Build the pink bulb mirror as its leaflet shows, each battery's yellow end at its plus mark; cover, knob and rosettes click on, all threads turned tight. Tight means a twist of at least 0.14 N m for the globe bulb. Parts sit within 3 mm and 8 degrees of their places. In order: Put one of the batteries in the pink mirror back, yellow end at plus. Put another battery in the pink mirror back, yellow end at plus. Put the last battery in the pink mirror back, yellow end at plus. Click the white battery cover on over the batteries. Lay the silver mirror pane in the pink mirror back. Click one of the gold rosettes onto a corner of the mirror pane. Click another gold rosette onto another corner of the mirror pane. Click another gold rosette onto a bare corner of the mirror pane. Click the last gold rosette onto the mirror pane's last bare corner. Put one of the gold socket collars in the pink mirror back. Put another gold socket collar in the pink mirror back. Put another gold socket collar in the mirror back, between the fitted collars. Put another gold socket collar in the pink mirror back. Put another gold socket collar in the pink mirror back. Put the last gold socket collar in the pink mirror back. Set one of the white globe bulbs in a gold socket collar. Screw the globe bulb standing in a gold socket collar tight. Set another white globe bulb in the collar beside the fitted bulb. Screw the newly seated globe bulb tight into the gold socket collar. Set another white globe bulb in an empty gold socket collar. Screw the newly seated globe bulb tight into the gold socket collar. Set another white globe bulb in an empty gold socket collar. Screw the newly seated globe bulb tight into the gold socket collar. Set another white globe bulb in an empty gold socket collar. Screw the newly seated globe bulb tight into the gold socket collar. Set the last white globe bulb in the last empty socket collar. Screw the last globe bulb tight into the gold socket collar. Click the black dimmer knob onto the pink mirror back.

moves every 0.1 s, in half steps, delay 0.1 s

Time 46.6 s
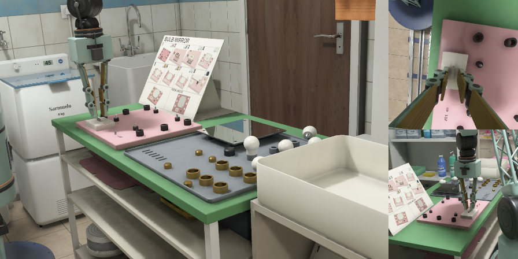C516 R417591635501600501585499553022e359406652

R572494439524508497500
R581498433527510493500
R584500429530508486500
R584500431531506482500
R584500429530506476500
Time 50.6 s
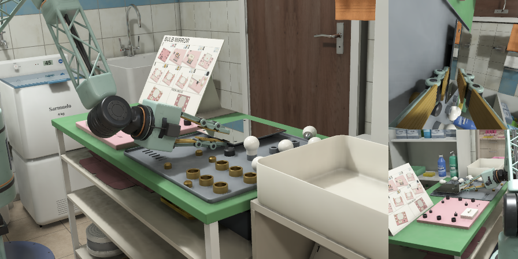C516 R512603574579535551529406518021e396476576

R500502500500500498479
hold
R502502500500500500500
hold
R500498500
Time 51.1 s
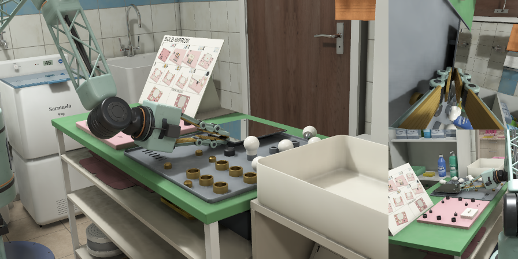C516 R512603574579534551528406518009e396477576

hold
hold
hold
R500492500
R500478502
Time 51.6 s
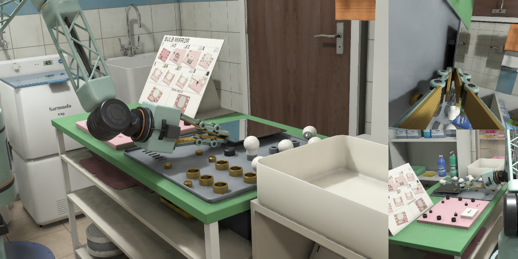C516 R512602574580532551527405517007e396477575

R502462502
R505450503
R505434503
R501424504
R491414504
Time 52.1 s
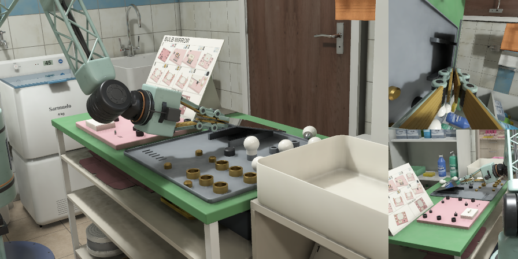C516 R513590574580533551528406518003e393469579

R476414505
R447444508503500495500
R421478511
R410500518507498493500
R407504526507494495500
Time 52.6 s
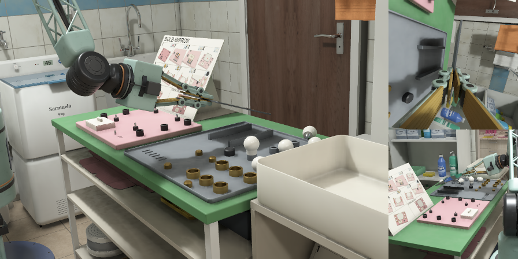C516 R500576577581533548528406518003e383453584

R410508532507494495500
R411508536505494495500
R414510541505496495500
R415508545505496495500
R418508549507494495500
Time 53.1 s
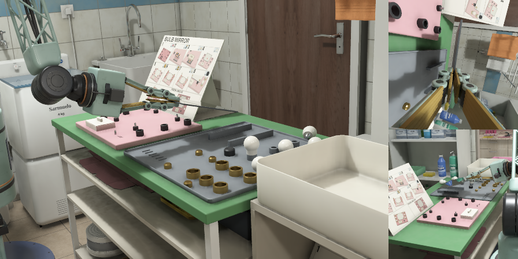C516 R477578586583527549523404515003e374448581

R418510551507494495500
R420510552507494495500
R424508558507494495500
R429510563505494495500
R431510566505494493500
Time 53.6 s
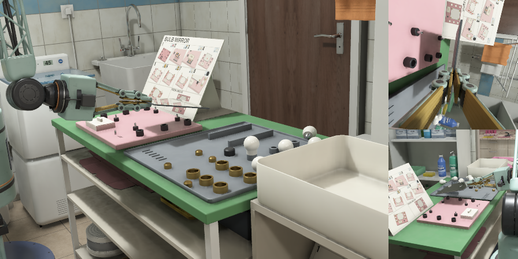C516 R456580600584521550518402512003e369446578

R436510571507496493500
R443510576507496493500
R450512577507494493500
R453516574507494493500
R464528556
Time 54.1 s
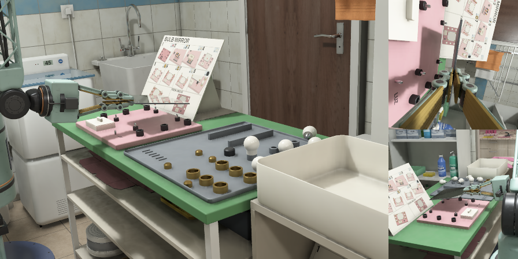C516 R441582619585515551513401509003e370450575

R478538535
R491542516504494497500
R499536504
R500524500
R500512498
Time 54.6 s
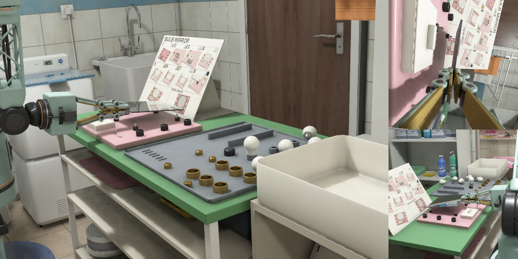C516 R437591626584512553510401507003e377463568

R500504498
hold
hold
R498502502
R498504502
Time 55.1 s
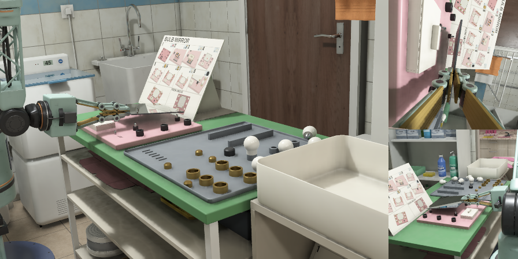C516 R437592626584513553511401507003e377465568

R498506500
R500508500
R500510500
R500510500
R500510500
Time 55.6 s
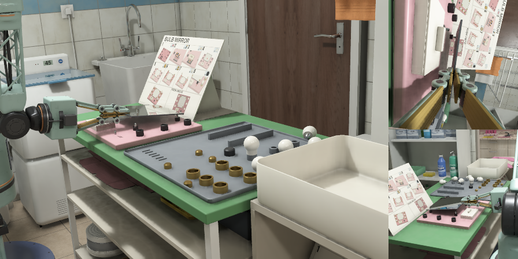C516 R437595626584512553510401507003e378468566

R500510500
R500508500
R498506500
hold
R500500500
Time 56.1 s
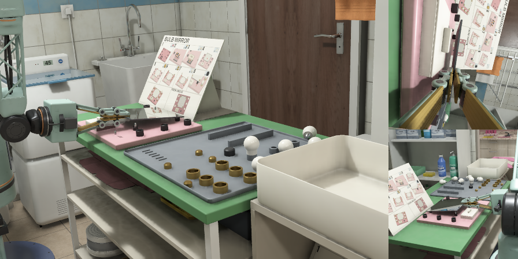C516 R437597626584512552510401507003e379470565

hold
hold
R500500500500500500510
hold
hold
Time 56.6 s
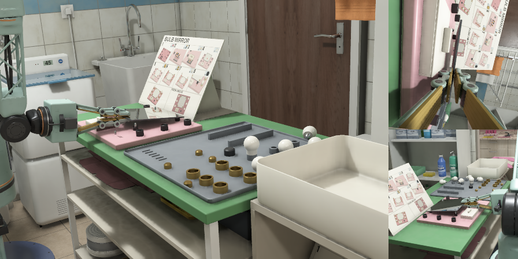C516 R437597626584513553511401507012e379470565

hold
hold
R500502500497500505500
R500506498494500509500
R500506498492500514500
R500508500492500514500
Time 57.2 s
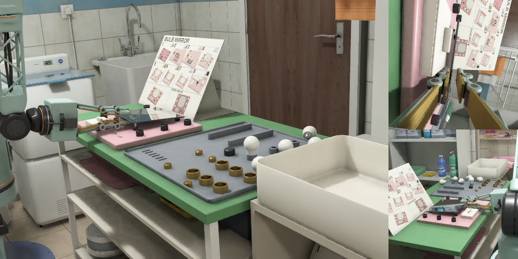C516 R437597626584516552513401509016e379467567

R500506502491500514500
R500508500491500514500
R500506500491500516500
R500506500491500514500
R498502498494500509500
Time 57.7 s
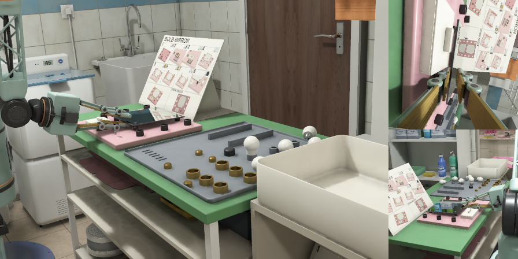C516 R437599626581529551525404515016e376457574

R493502495
R486502492
R484500489
R479500486
R477500484
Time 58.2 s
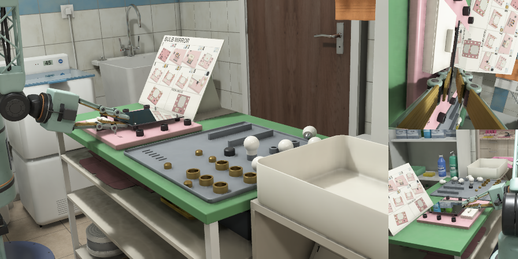C516 R435600625580534550529406518015e374453575

R479500486
R484500489
hold
hold
hold
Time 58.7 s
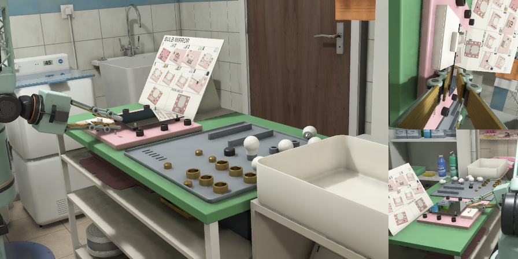C516 R430600621580534550529406518015e369453571

R500482500
R502460498498498500518
R511440492493492497500
R523436481486482492500
R542456463472466483500
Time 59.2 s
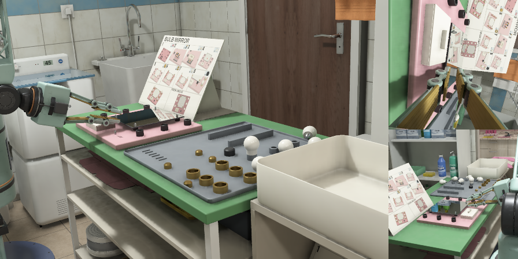C516 R431591620578535552527406522022e363442579

R559480446461452477500
R568500440457446476500
R566502440455446478500
R566502442453448479500
R566500442451448481500
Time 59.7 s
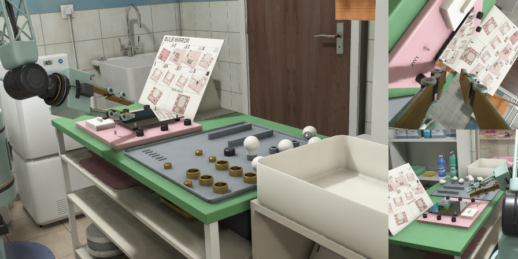C516 R445587608559543569495417556034e367441583

R566500442448448482500
R568502442448450484500
R568502442446450486500
R570504442447450488500
R570502442445450490500
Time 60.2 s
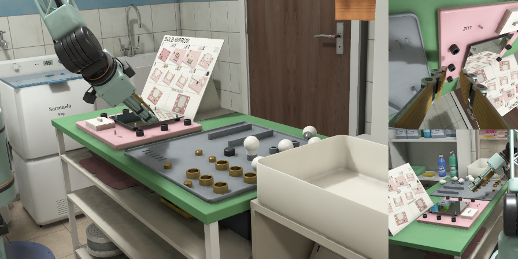C516 R462587592531567567451450572034e377443590

R572506439445450490500
R573504437444450493500
R575504435442450495500
R579502434442448497500
R579506434443450499500
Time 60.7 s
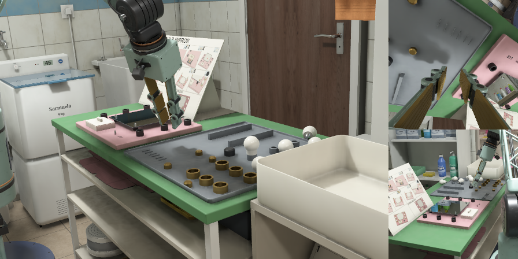C516 R482587572507593535415488550034e394449602

R573516437445454500500
R563526447451460501500
R539542468467476500500
R514550489
R498540500
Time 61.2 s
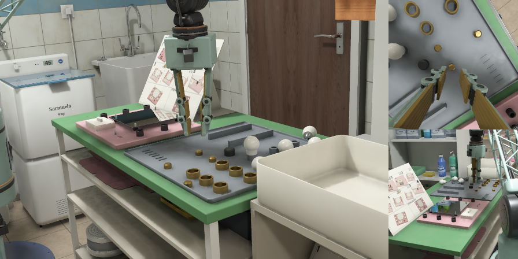C516 R497591559499600503402498522034e405457609

R497520505
R499506504
hold
hold
hold
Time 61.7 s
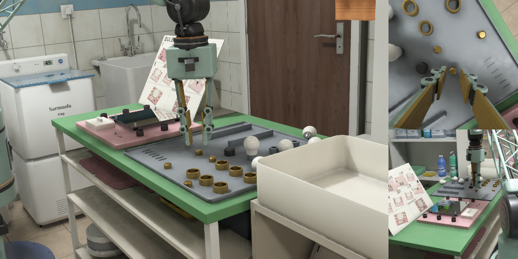C516 R497597559500600500402500522034e405457609

R500510500
R502520500
R502530500
R502530500
R500524500
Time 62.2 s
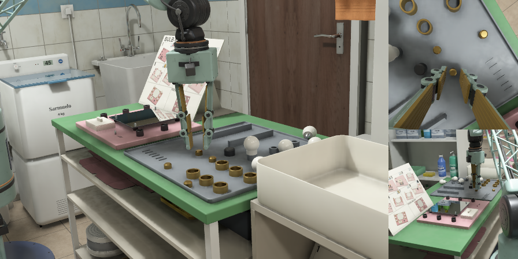C516 R497600559500600500402500522034e406459609

R500514500
hold
hold
R500500500500500500475
hold
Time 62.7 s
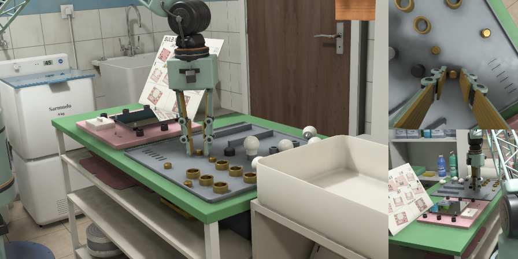C516 R497604559500600500402500522034e407461608

hold
hold
hold
hold
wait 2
R500482500
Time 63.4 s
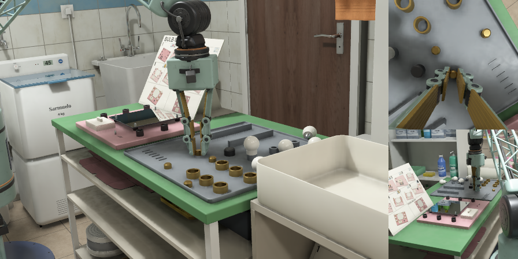C516 R497604559500600500402500522018e407461608

R500462502
R497438507
R494432520500498500500
R481446550500492502500
R471468581500488502500
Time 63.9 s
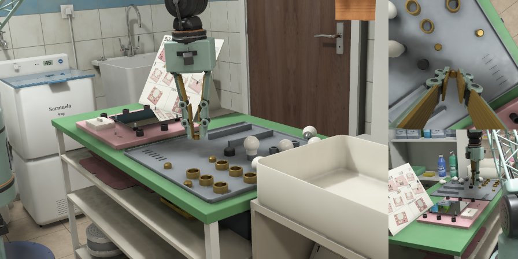C516 R497591562501600500402501520018e404454611

R464490599500486502500
R463494605500486502500
R465500605503486504500
R465500605503486504500
R465500601503486504500
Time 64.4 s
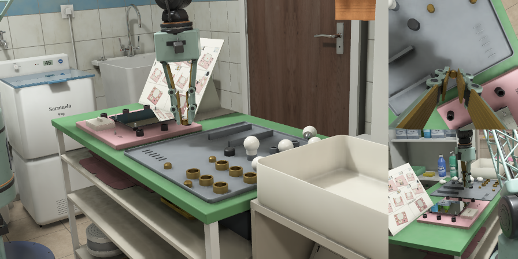C516 R487589591501600499400501507018e396437629

R463500603503486504500
R463500603503486504500
R465500603504486501500
R465500603504486501500
R465500603505486503500
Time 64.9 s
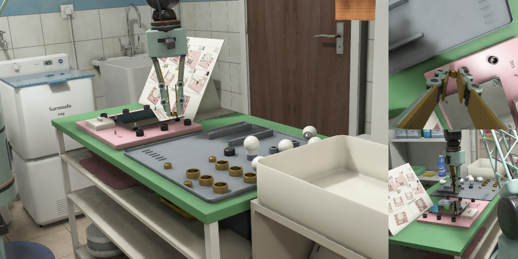C516 R478589618501600499400501494018e390428644

R463500603503486504500
R465498603503486504500
R465500603502486502500
R465500603502488502500
R465500603504488501500
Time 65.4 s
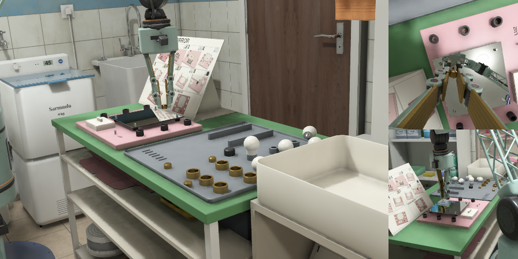C516 R468589645501600498402501481018e385421659

R465500603505486503500
R466500598505486503500
R470502589505488503500
R480512563504492501500
R489522537504496501500
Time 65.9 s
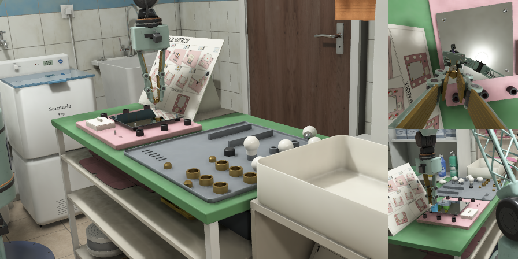C516 R460590669501600498404500471018e381417671

R497522515504498501500
R499512504
hold
hold
hold
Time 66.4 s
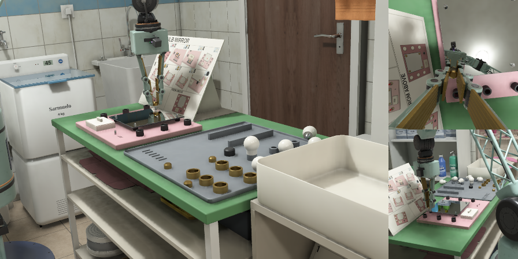C516 R460593671500600500405500470018e383419672

R502502498
R502504498
R502508500
R500510500
R500510500
R500510500
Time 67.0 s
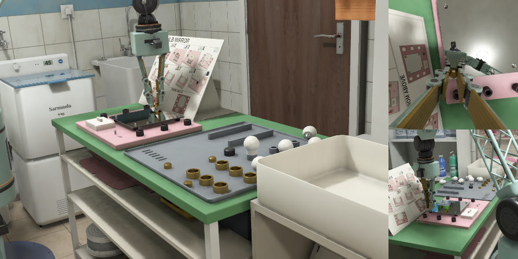C516 R460595670500600500405500470018e384420671

R500510500
R500512500
R500512500
R500516500
hold
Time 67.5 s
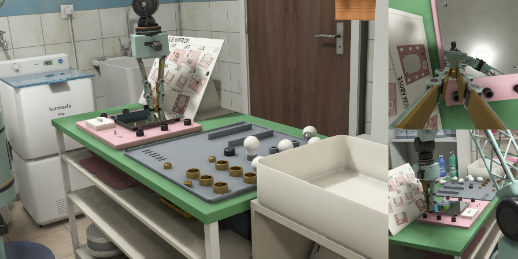C516 R460596670500600500405500470018e385420671

hold
R500510500
R500506500
R500502500
R500498500
hold
hold
R500498500500500500511
R500500500
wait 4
